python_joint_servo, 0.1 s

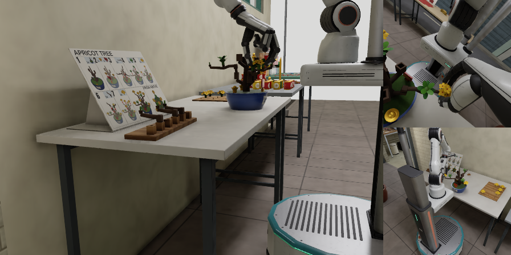R joints -27 14 117 -25 102 165, 344 149 951, 2 -7 -100, -99 -16 -1, 44, tips 21 32 176, 33 97 178, 9 98 177, -15 61 79, -32 59 72. Torso joints 526. Base. Camera 70 1471 945, 39 -90 -19, -92 -39 -2
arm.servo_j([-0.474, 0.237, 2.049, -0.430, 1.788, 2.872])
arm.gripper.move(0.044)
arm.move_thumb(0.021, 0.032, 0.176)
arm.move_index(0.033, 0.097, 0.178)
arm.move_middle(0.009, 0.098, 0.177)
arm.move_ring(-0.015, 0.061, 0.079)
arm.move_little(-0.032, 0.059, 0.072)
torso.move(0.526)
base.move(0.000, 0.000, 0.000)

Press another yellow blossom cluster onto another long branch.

arm.servo_j([-0.471, 0.243, 2.052, -0.429, 1.776, 2.871])
arm.gripper.move(0.029)
arm.move_thumb(0.025, 0.061, 0.169)
arm.move_index(0.032, 0.082, 0.174)
arm.move_middle(0.009, 0.084, 0.173)
arm.move_ring(-0.014, 0.061, 0.080)
arm.move_little(-0.030, 0.059, 0.073)
